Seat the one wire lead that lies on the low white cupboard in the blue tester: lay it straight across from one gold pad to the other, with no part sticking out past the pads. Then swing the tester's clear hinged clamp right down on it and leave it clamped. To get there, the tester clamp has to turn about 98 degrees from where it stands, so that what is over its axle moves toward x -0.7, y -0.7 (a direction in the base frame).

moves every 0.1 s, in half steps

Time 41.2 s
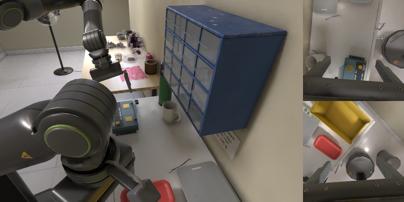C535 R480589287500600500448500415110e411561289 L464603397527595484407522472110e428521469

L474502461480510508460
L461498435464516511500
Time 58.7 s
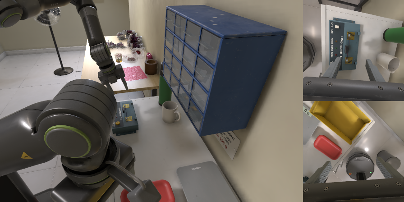C535 R480589287500600500448500415110e411561289 L461622437526595516593471522060e419519473

hold
hold
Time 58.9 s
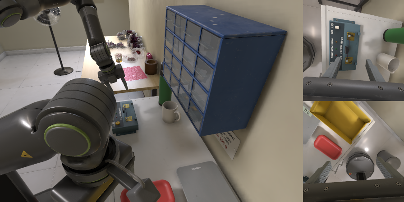C535 R480589287500600500448500414110e411561289 L461622437526595516593471522060e419519473

hold
hold
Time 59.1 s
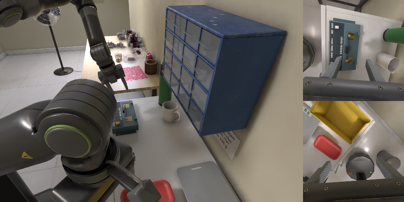C535 R480589287500600500448500414110e411561289 L461622437526595517593471522060e419519473

hold
hold
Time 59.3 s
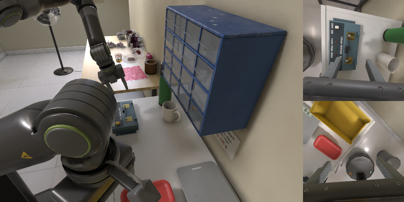C535 R480589287500600500448500415110e411561289 L461622437526595516593471522060e419519473

hold
hold
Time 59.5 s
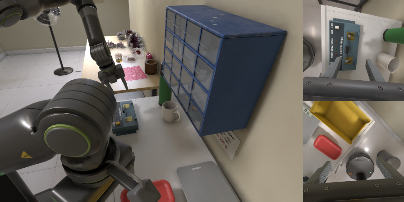C535 R480589287500600500448500415110e412561289 L461622437526595516593471522060e419519473

hold
hold
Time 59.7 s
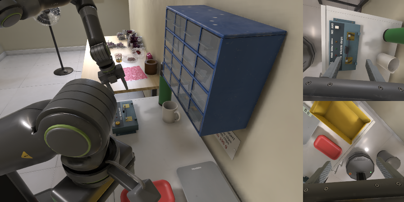C535 R480589287500600500448500414110e412561289 L461622437526595517593471522060e419519473

done
